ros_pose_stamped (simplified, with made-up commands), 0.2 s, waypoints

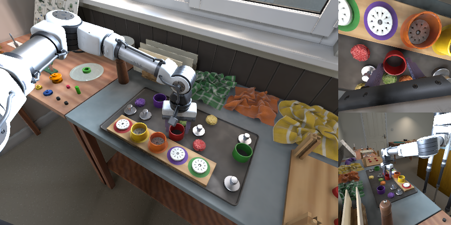R 645 -187 41, 0 0 -100, -42 91 0, 62. Base. Camera 248 -352 568, 62 32 -72, 49 -87 4
pose: {position: {x: 0.6451, y: -0.1869, z: 0.0408}, orientation: {x: 0.216, y: -0.976, z: -0.001, w: 0.001}}
gripper: {position: 0.0616}
base: {forward: 0.0000, left: 0.0000, turn_left: 0.000}

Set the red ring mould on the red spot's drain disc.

pose: {position: {x: 0.6448, y: -0.1868, z: 0.0396}, orientation: {x: 0.216, y: -0.976, z: -0.001, w: 0.001}}
gripper: {position: 0.0552}
base: {forward: -0.0001, left: 0.0002, turn_left: 0.000}
